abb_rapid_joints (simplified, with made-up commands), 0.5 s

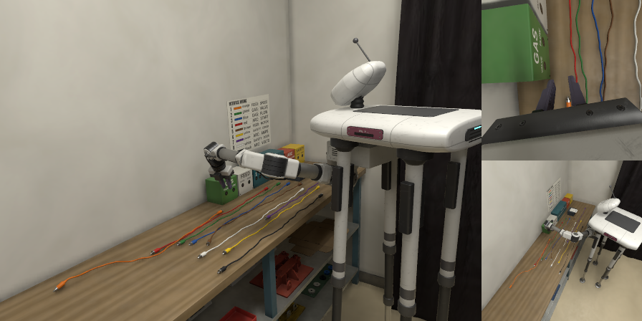R joints -88 109 91 84 48 81 70, 685 312 117, 19 -38 -91, -90 -44 0, 26. Torso joints 559. Base. Camera -676 1152 668, 80 -55 -26, -58 -81 -7
MoveAbsJ [-88.1,108.8,91.4,84.4,47.8,81.1,69.6], v10, fine, tool0;
g_MoveTo 25.9;
Set_torso [558.9];
Set_base [0.0,0.0,0.0];

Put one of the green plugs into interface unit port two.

MoveAbsJ [-88.1,108.7,91.4,84.4,47.7,81.2,69.6], v300, fine, tool0;
Set_base [15.4,-91.3,-3.7];
